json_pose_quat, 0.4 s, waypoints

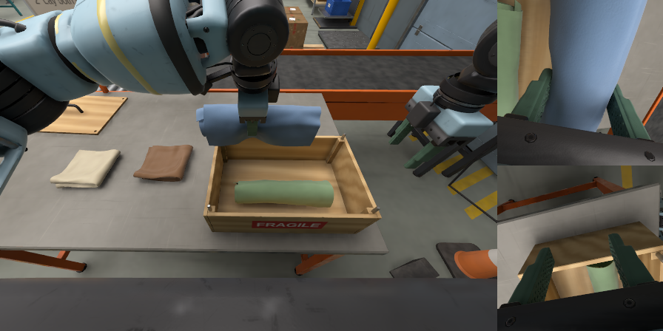R 457 -342 189, -1 0 -100, -100 2 1, 60. L 525 -7 224, 35 -1 -94, 94 0 35, 56. Base. Head 0 53. Camera 196 0 482, 60 0 -80, 0 -100 0
{"right": {"position": [0.457, -0.342, 0.189], "rotation": [0.002, 0.701, -0.713, -0.004], "gripper": 0.060}, "left": {"position": [0.525, -0.007, 0.224], "rotation": [0.126, 0.698, 0.694, 0.123], "gripper": 0.056}, "base": [0.000, 0.000, 0.000], "head": [0.001, 0.925]}

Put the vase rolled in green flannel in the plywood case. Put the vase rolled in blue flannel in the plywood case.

{"left": {"position": [0.526, -0.058, 0.203], "rotation": [0.128, 0.698, 0.694, 0.123], "gripper": 0.051}}
